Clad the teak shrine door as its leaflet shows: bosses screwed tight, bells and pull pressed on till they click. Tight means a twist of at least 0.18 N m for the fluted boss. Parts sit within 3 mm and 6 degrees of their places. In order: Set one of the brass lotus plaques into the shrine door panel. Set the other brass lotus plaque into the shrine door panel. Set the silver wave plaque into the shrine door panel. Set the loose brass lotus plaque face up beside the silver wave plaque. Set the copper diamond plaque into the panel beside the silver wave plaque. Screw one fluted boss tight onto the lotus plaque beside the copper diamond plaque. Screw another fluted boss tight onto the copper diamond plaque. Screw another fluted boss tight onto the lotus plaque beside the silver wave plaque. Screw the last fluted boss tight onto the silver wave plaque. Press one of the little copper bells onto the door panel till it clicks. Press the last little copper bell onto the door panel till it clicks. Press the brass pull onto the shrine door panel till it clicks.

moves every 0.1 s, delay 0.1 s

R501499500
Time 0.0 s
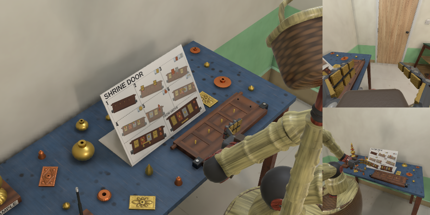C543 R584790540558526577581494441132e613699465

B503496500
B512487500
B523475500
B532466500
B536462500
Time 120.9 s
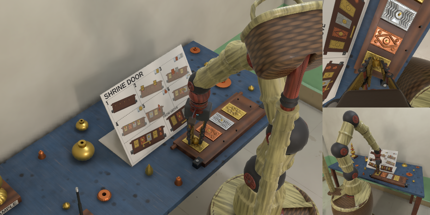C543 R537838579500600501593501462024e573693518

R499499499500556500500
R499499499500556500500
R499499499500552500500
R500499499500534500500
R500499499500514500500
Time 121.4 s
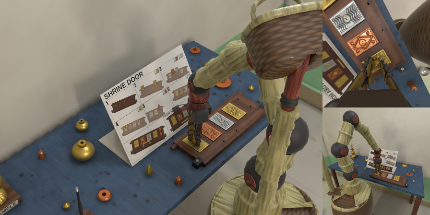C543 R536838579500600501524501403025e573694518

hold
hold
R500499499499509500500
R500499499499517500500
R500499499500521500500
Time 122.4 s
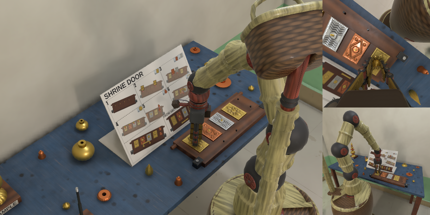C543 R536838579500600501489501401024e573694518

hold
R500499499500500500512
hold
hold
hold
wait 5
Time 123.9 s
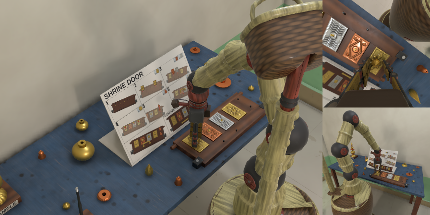C543 R536836579501600501488501401040e573693517

R470471480505483504500
R458479473509479507500
R453487471513478511500
R450493470516478515500
R450495470517478518500
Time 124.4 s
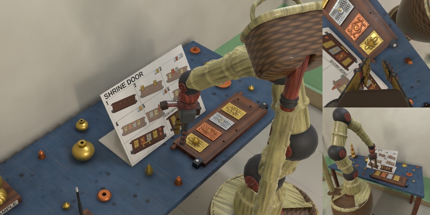C543 R520825569490599513516514402040e582691503

R451496470515478518500
R451497469512478516500
R450498469509478510500
R449498468506478505500
R449499467504479501500
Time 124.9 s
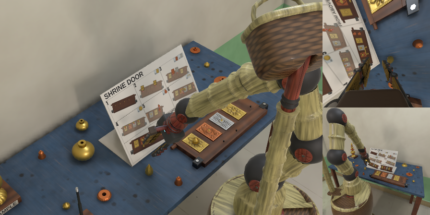C543 R494823554458587526544545422040e588693498

R450499466504479500500
R450499465504478499500
R451499465503478497500
R451500466503479493500
R451500466502479488500
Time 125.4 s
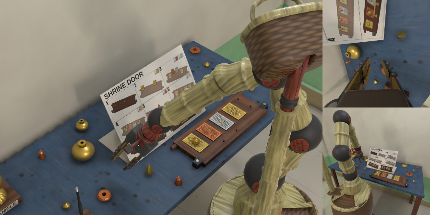C543 R465823536453587515573548450040e568694505

R452501466500478483500
R452502467499478479500
R454503469499478478500
R455503470499478479500
R460503472499480483500
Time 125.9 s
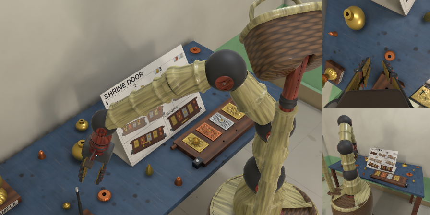C543 R439824519483598503597517484040e534702506

R465505475499482488500
R473506481499486493500
R480508486499489497500
R489509492499493499500
R496510497500496500500
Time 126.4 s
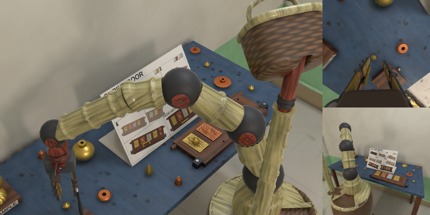C543 R424828509500600500600500509040e517711504

R500507500
R501504501
hold
Re500509500
hold
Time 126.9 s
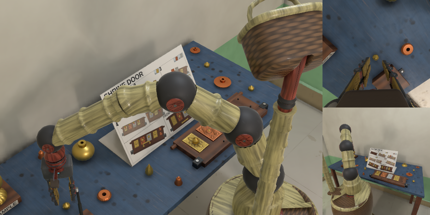C543 R422831509500600501599499513040e514714503

hold
R500505502
R500513504
R500520505
R500521503
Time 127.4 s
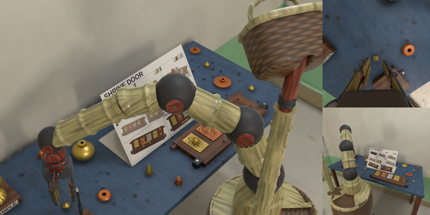C543 R422834509500600500599500513040e513716504

R501518501
R502512500500500501474
R502506500
R502502500
hold
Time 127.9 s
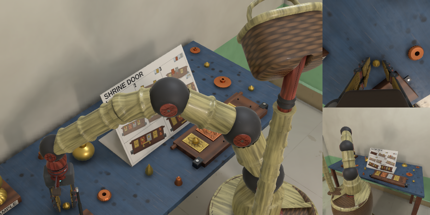C543 R422843510500600500599500513040e510719504

Re497509501
hold
hold
hold
hold
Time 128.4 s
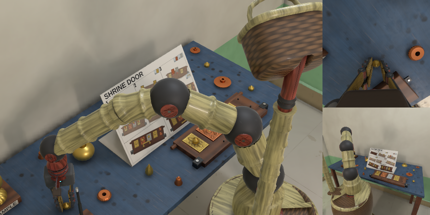C543 R422844510500600500599500513024e510720504

R501498501
hold
hold
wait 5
R502487501499497500500
R504475503500493501500
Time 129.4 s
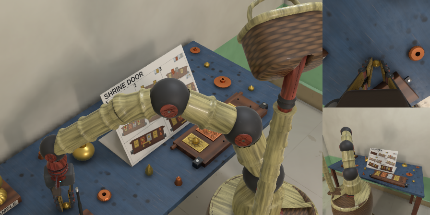C543 R422844510500600500599500513024e510720504

R514464510500484504500
R527463518501475507500
R538468525503470511500
R544478529506470514500
R546487531510470516500
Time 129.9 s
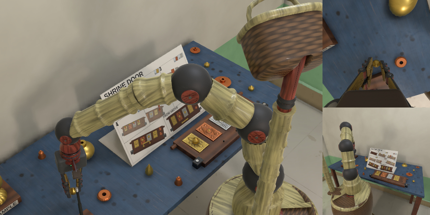C543 R434828518487599501586511550024e535704507

R546490532513470517500
R546492532515471515500
R547494532518472513500
R547495532520472509500
R548496532521473504500
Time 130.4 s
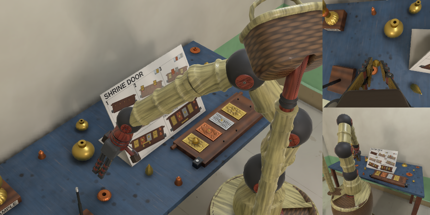C543 R455824533459591510549513586024e562697506

R548496533521474498500
R548497533521475494500
R548497533521475492500
R549498533521475491500
R550498534520476489500
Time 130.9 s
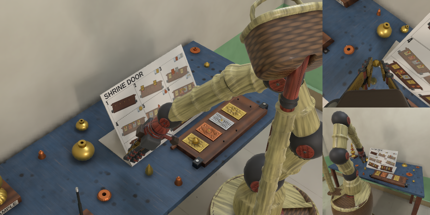C543 R480824549453586521503477597024e582695501

R550498534520476487500
R549498534517475483500
R550499534513475479500
R550500534508474476500
R550500534503473475500
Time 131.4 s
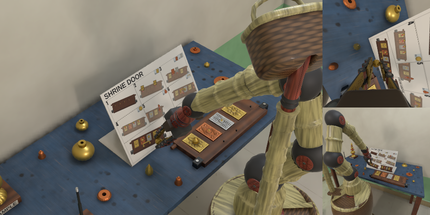C543 R506824565463588529452455576024e591695495

R550500533497472475500
R550500532494471476500
R550501532492470480500
R549502531491470484500
R544503527492473488500
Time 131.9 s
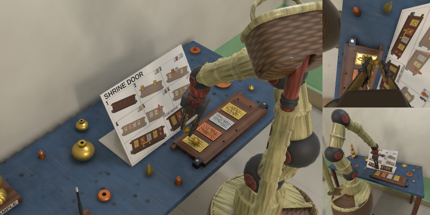C543 R531825582490599513409486538024e581693504

R537504524494476492500
R529506518496481496500
R522507513498485498500
R513508508500491498500
R505509503500495499500
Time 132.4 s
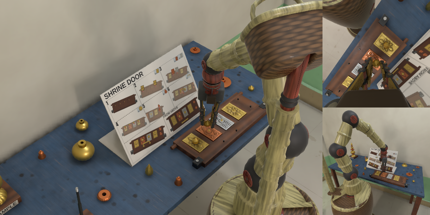C543 R549828593499600501400499500024e577694517

R501507500
R500503500
R500500500
R500500499
hold
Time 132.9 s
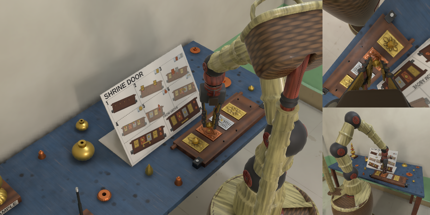C543 R550832594500600500400500496024e576695520

R501499499
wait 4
R500499499
R500499498
hold
hold
hold
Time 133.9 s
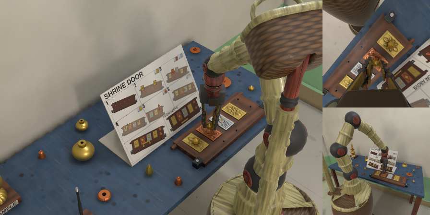C543 R550832594500600500400500496024e576695520

R500502498
R501504498
R501505498
R501504498
R501505498
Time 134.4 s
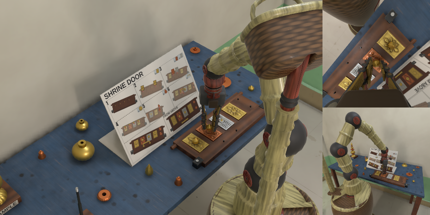C543 R550834593500600500400500496024e576695521

R500504499
R500503500
R500503499
hold
R500501498500504500500
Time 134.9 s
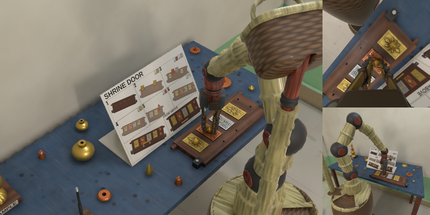C543 R551837594500600501400500496024e575696523

R500501498500523500500
R500501498500543500500
R500501498500554500500
R501501498500556500500
R501501498500556500500
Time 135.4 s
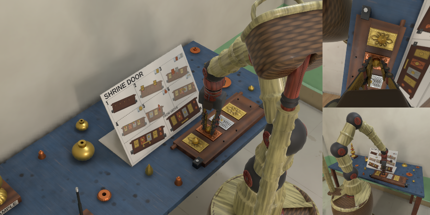C543 R551837594500600501416500554024e575696523

R501501498500556500500
R501501498500557500500
R501501498500557500500
R500501497499556500500
R500501497499556500500
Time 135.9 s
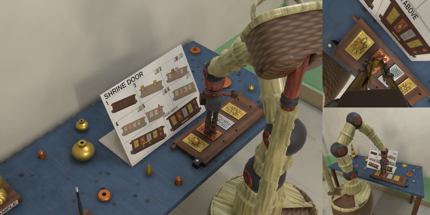C543 R551837594500600501501499600024e576696522

R500501497499557500500
R500501497499557500500
R500501497499556500500
R500501497499556500500
R500501497499557500500
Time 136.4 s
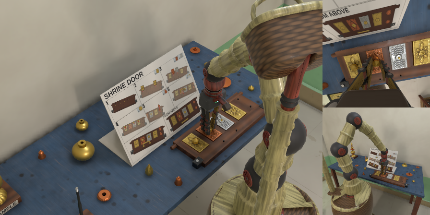C543 R551837594500600501585499552024e576696523

R500501497499557500500
R499501497499556500500
R499501497499556500500
R499501497500557500500
R499502497500557500500
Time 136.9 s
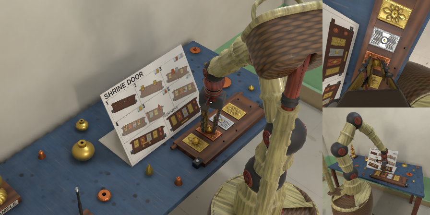C543 R551837593500600501589500455024e575696523

R499502497500556500500
R499502498499556501500
R499502498499556501500
R499502498500557500500
R499502498500557500500
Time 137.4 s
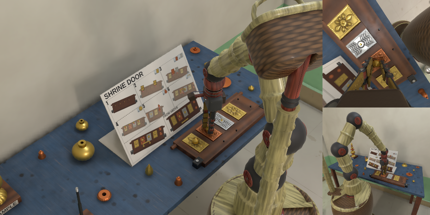C543 R551837593500600501499501400024e575696523

R499502498500556500500
R499502498500556500500
R499502499500553500500
R500502499500534500500
R500502498500514500500
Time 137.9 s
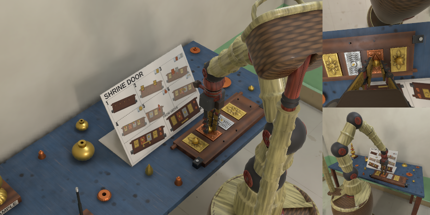C543 R551837593500600501424501435024e575696523

hold
hold
R500502498500500500510
R500502498500500500509
hold
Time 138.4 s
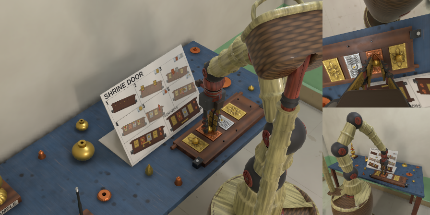C543 R551837593500600501421501439024e575696523

hold
R500498499
hold
R501498499500496501500
R501497499500477501500
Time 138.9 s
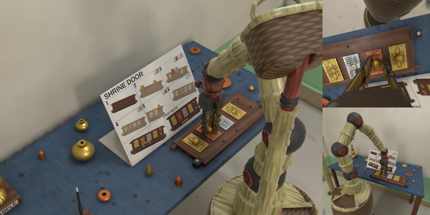C543 R550838593500600501421501439033e575696524

R500496499500457500500
R500496499501446500500
R500498499500443500500
R501499499500443500500
R501499499500443501500
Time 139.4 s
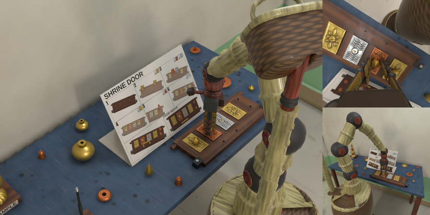C543 R550837593500600501492501400033e575696523

R501498499500444501500
R501498499500444500500
R500499499500443500500
R500499499500443500500
R501498499500443501500
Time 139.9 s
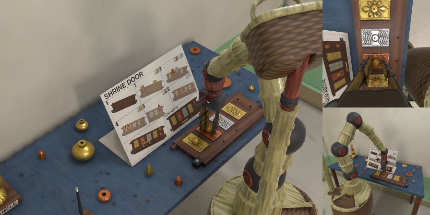C543 R550837593500600501581500441033e575696523

R501498499500444501500
R501499499500444500500
R501499499500443500500
R501499499500443500500
R501498500501444501500
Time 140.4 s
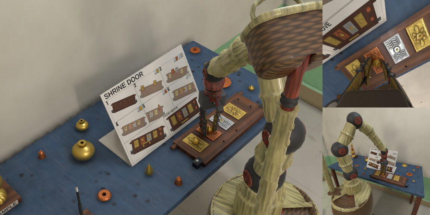C543 R550837593500600500592500539033e575696523

R501498500501444501500
R501498499500443500500
R501499499500443500500
R500499500500443500500
R500499500500444500500
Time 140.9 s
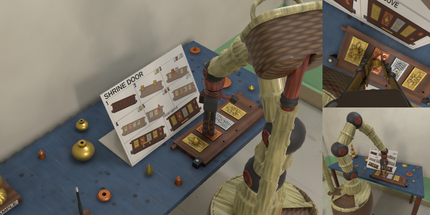C543 R551837593500600500503500600033e575695523

R500498500500444500500
R500498499500443501500
R500499499500447501481
R501499499501466500500
R501499499501487500500
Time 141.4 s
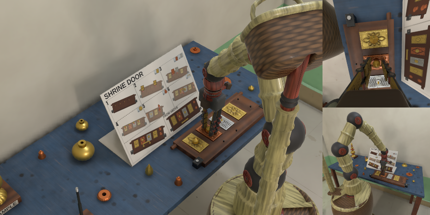C543 R551837593500600501424500565033e575695523

hold
hold
hold
hold
R501498499
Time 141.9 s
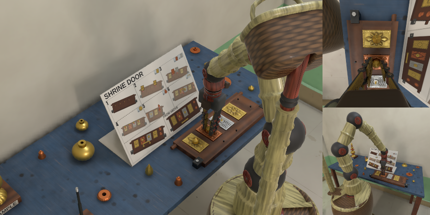C543 R550837593500600501423499563025e575695523

hold
hold
R501498499500504500500
R501498499500523500500
R501498499500543500500
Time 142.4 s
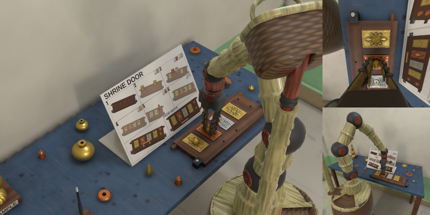C543 R550837593500600501432499573024e575695523

R501498498499554500500
R501498498499557500500
R501498498500558500500
R501498497499557499500
R501498497499557499500
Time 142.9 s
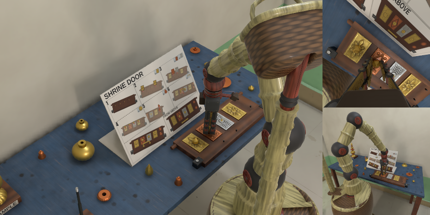C543 R550837594500600501515499599024e575695523

R501498497499557500500
R501498497499557500500
R501498496499557500500
R500498496499557500500
R500498496499558500500
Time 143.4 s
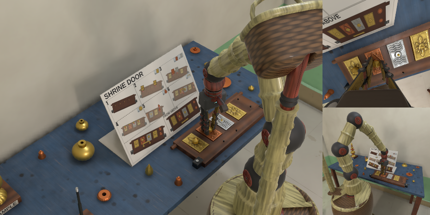C543 R551837594500600501592500539024e575695523

R500498496499558500500
R499498496499557500500
R499498496499557500500
R499498496499557500500
R499499497499557500500
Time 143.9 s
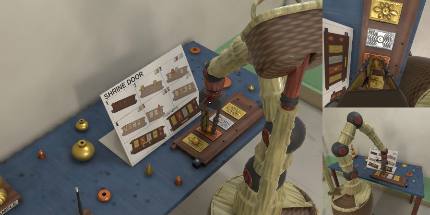C543 R551837594500600501580501441024e575695523

R499499497499557501500
R499499498500558501500
R499499498500558500500
R499499498500557500500
R499499498500557500500
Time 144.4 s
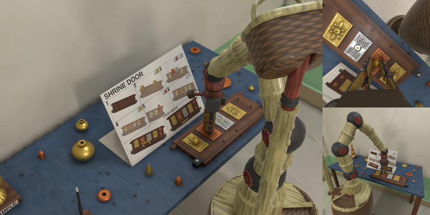C543 R551837593500600501490501400024e575695523

R499499499500557500500
R499499499500553500500
R499499499500534500500
R499499499500514500500
hold
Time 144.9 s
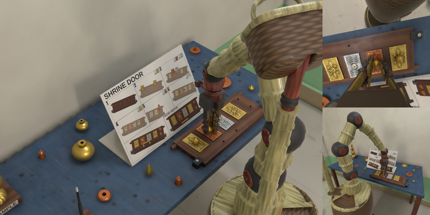C543 R551837593500600501421501438024e575695524

hold
R499499499500500501510
R499499499500500501509
hold
R499499499500500500500
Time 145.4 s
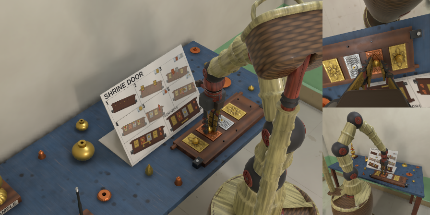C543 R551837593500600501421501439026e575695524

hold
R501498499
R501498499500496500500
R501498499500477500500
R500499499500456501500
